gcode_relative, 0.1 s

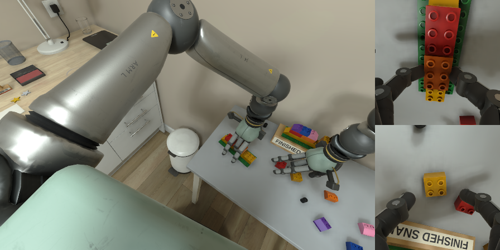R 494 -258 55, -1 5 -100, -23 97 5, 54, tips 0 -37 145, 23 101 131, 0 35 147, -23 102 129. L 517 -30 51, -5 0 -100, 91 -41 -5, 24, tips 0 22 144, 23 -79 145, 0 -20 146, -23 -77 145. Base. Camera 123 29 625, 55 26 -80, 42 -91 0

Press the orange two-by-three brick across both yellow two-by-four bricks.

T1 G91 G1 X0.0 Y0.0 Z0.0 A0.0 B0.0 C0.0 S54.0
T2 G91 G1 X0.0 Y0.0 Z-3.6 A0.0 B0.0 C0.0 S9.7
